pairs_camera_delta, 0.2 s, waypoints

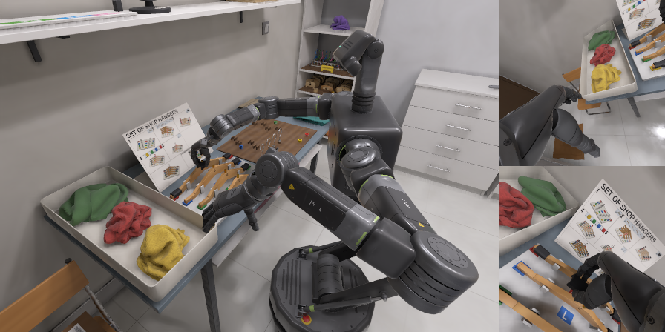R -206 -11 1179, 0 82 57, -90 -25 36, 21, tips 15 27 124, 24 64 125, 7 62 125, -10 43 56, -22 42 51. L -43 148 688, 0 82 57, 99 9 -14, 96, tips 15 12 123, 21 -106 124, 4 -106 125, -13 -107 122, -28 -104 102. Base. Camera 806, 0 -82 -57

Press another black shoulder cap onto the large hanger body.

R: position x=-24 y=+35 z=-35 rotation rx=+0.0 ry=+0.4 rz=+0.7 grip=-15 thumb thumb_x=+2 thumb_y=+18 thumb_z=-5 index index_x=-1 index_y=-9 index_z=-3 middle middle_x=-1 middle_y=-9 middle_z=-4 ring ring_x=+0 ring_y=+0 ring_z=+0 little little_x=+0 little_y=+0 little_z=+0 | L: position x=+0 y=+0 z=+0 | base forward=+0 left=+0 turn_left=+0.0
